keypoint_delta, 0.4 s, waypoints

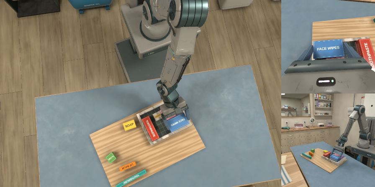R 171 1030 71, 30 71 -64, -90 0 -43, 98. Base. Camera 1105, -1 98 20, 100 1 0

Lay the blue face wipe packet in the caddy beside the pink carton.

R499510500498500500507501502 B500500500
